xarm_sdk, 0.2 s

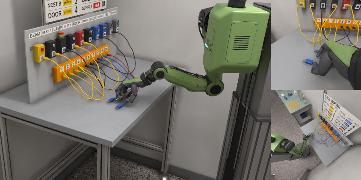R 436 -186 22, 36 37 -85, 78 -62 6, 11, tips 17 28 107, 17 66 108, 7 43 74, -10 40 66. Base. Camera 527 1171 676, -10 -91 -40, -99 8 6
arm.set_servo_cartesian([436.0, -186.4, 22.4, 175.9, -31.0, 53.7])
arm.set_gripper_position(98)
arm.move_thumb(17.4, 28.4, 106.7)
arm.move_index(17.4, 65.8, 108.1)
arm.move_middle(6.6, 43.3, 73.9)
arm.move_ring(-9.9, 40.5, 65.7)
base.move(0.0, 0.0, 0.0)

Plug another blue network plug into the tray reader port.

arm.set_servo_cartesian([436.0, -185.5, 21.3, 175.9, -31.0, 53.7])
arm.set_gripper_position(100)
arm.move_thumb(17.4, 28.2, 106.7)
arm.move_index(17.3, 65.9, 108.1)
arm.move_middle(6.6, 43.3, 74.0)
arm.move_ring(-10.0, 40.9, 65.4)
